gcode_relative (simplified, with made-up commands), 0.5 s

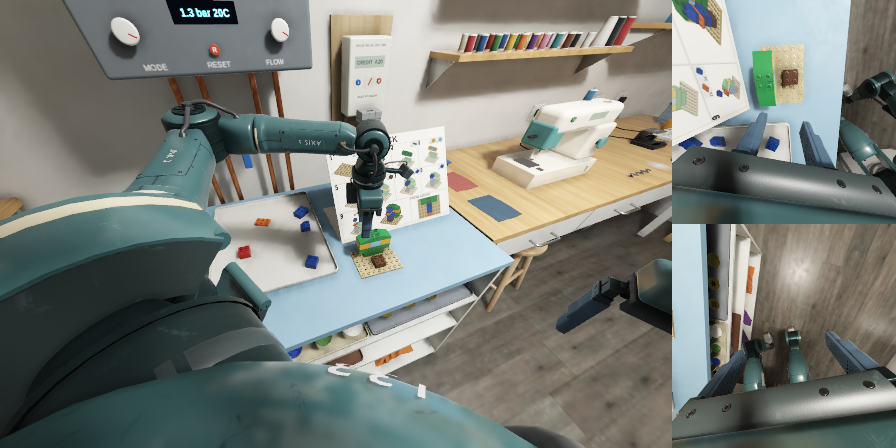R 394 -135 1008, 0 0 -100, 0 -100 0, 110. L 434 282 934, 2 -2 -100, -71 -70 0, 46. Base. Head 43 42. Camera 91 57 1302, 54 51 -67, 68 -73 0

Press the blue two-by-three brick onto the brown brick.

T2 G91 G1 X-12.3 Y39.7 Z11.5 A-2.7 B-3.2 C33.9 S46.3
